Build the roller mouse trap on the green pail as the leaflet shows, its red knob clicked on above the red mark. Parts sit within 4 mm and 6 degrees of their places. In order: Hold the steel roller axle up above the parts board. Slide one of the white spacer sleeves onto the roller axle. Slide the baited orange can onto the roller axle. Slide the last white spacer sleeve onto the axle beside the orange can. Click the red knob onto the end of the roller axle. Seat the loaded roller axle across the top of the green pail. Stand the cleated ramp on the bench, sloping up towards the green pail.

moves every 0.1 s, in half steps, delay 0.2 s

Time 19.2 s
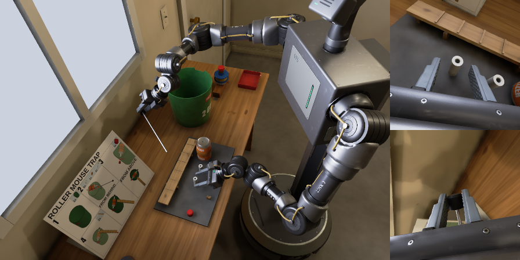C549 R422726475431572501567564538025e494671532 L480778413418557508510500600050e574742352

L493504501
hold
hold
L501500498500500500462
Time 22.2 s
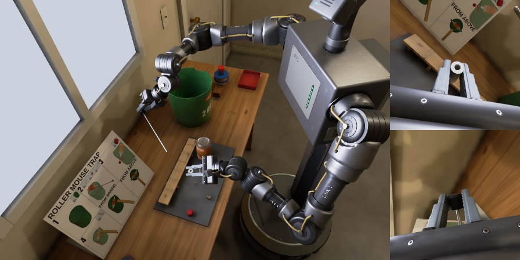C549 R422726475431572501567564538025e494671532 L472749408409535523503450586017e577740343

L483456478535492510500
L483460480535492510500
L483462480535492510500
L482464481535492510500
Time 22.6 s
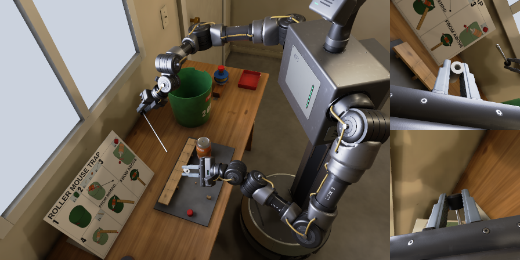C549 R422726475431572501567564538025e494671532 L469741405406524525502433574017e578739341

L481466483534492512500
L481470488534492512500
L480472491535492510500
L480474496535492510500
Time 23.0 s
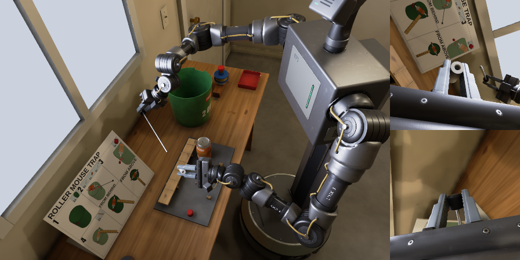C549 R422726475431572501567564538025e494671532 L465734401403511524505417556017e579740342

L479478498535492510500
L480482502535492510500
L480484507533492510500
L481488514533492510500
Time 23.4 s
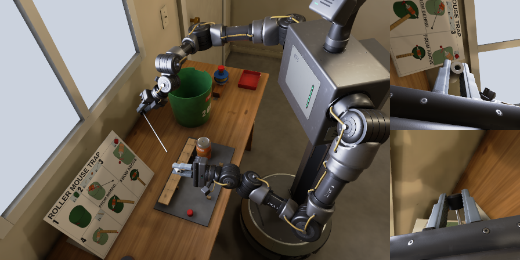C549 R422726475431572501567564538025e494671532 L460729400402497519509405531017e579743350

L482490516531492509500
L487494516523494508500
L491494511516496504500
L498498506507498503500
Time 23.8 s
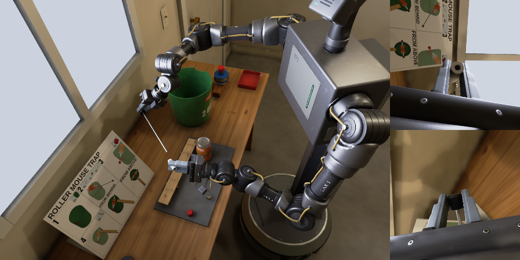C549 R422726475431572501567564538025e494671532 L457727403402487512514402511017e577745360

hold
L500500500
hold
hold
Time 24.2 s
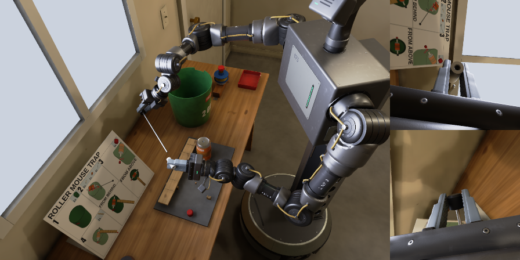C549 R422726475431572501567564538025e494671532 L456726404402486511515402508017e577745362

L500498504
L501494509
L501492513502500501500
L501490518
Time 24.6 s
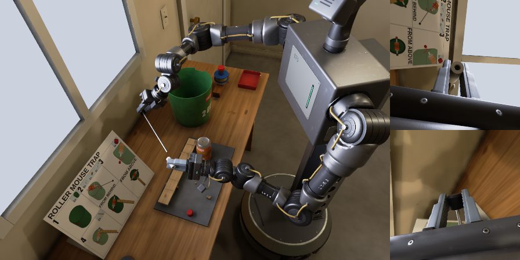C549 R422726475431572501567564538025e494671532 L456726404402486511515402508017e577745363

L498492521
L495492522500502500500
L491496520
L492498518
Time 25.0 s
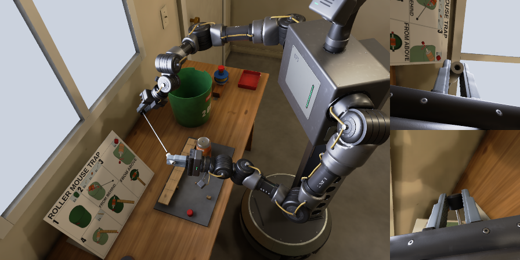C549 R422726475431572501567564538025e494671532 L456724409402485511516402508017e575746366

L493500517
L494500515
L493500512
L495500507
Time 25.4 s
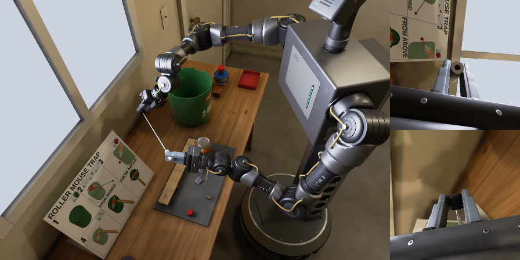C549 R422726475431572501567564538025e494671532 L454724412402485512516402507017e574745368

L498498504
hold
hold
hold
L497500507
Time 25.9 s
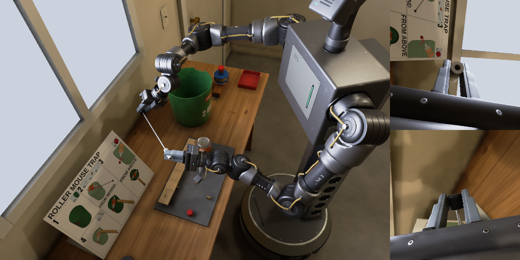C549 R422726475431572501567564538025e494671532 L453724413402485512516401507017e573745370

L491500516
L484500528
L481500535
L482500538
L483498534
